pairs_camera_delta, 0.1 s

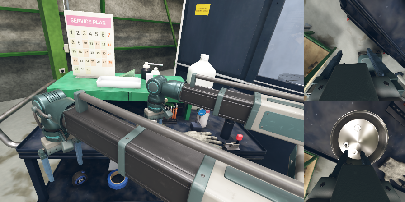R 5 153 706, -7 90 44, 87 -16 46, 40. L -279 221 522, -7 90 44, 66 -29 70, 80. Camera 1346, 7 -89 -44

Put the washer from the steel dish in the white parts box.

R: position x=-1 y=+3 z=+2 | L: position x=+0 y=+3 z=+1 rotation rx=+0.0 ry=+0.0 rz=+0.0
